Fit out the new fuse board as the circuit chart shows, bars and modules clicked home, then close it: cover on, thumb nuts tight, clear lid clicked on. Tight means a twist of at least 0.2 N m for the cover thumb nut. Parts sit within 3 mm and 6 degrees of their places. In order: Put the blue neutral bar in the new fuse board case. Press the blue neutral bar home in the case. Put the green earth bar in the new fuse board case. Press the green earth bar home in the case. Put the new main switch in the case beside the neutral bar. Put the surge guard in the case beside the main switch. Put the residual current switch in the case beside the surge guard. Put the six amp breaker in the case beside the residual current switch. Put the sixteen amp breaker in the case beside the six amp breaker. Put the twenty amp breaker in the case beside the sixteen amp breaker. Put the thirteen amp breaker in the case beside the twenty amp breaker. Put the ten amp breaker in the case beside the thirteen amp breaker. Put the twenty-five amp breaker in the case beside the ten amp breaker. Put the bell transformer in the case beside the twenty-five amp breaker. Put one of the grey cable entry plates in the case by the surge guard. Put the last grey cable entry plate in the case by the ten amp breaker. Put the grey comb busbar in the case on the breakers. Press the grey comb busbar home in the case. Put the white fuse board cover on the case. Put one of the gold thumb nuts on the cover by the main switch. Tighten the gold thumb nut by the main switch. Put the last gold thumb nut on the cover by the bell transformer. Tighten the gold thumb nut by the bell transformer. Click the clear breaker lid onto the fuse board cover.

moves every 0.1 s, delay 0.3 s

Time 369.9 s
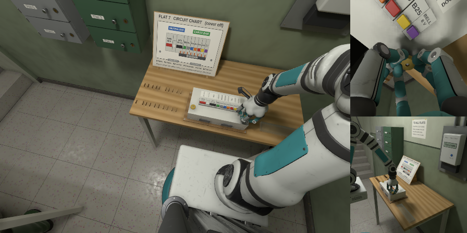C563 R588669330500600501595500470018t500486644i512505642m507516645r480494638l491485643e560529269

Rt500501498i500501498m499502499r500501499l500502498
Rt500501499i499501499l500502499
Rt500498499i501499499m502503500r498503500l498501499
Rt500492500i509494501m507506500r499514504l492501501
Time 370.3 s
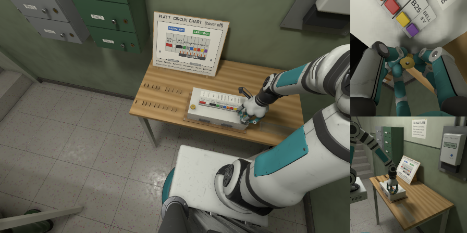C563 R588669330499600500595501469022t500483645i516505643m508517645r479495639l488483644e560529269

R501500497500500500500t500489501i512492502m509506501r502519506l489506502
Rt500491502i511486504m507503502r501517507l490507503
Rt500496501i505490503r502513504l493506502
Rt500500501i500494502r503509503
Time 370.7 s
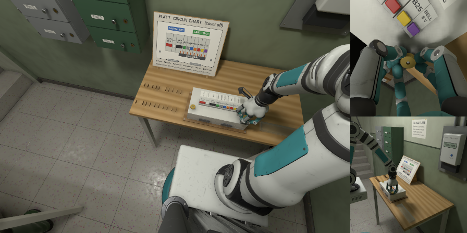C563 R588669329499600500595501469027t500480644i519504643m509520645r478499639l484483643e560529269

Rt500501500i497499500m499497499r506504500l501503500
Rt500506498i491502497m494492496r509496497l508504497
R500500499t500500501i500499501m501500500r501503501l499500501
Rt500499501i502499501m501501500l497499501
